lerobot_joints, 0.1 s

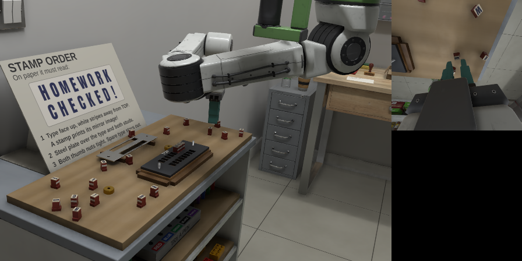R joints -45 78 91 120 -79 -96 -93, 672 -93 76, 0 0 -100, 31 -95 0, 21. Torso joints 374. Base. Camera 184 1010 487, 42 -84 -35, -88 -47 7
{"j1.pos": -45.2, "j2.pos": 77.5, "j3.pos": 90.6, "j4.pos": 120.3, "j5.pos": -79.0, "j6.pos": -95.9, "j7.pos": -92.6, "grip.pos": 22, "t1.pos": 373.7, "forward.pos": 0.0, "left.pos": 0.0, "turn_left.pos": 0.0}

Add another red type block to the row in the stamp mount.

{"j1.pos": -45.3, "j2.pos": 77.1, "j3.pos": 91.1, "j4.pos": 120.2, "j5.pos": -78.4, "j6.pos": -95.6, "j7.pos": -92.5, "grip.pos": 22, "t1.pos": 373.7, "forward.pos": 0.2, "left.pos": 0.0, "turn_left.pos": 0.0}
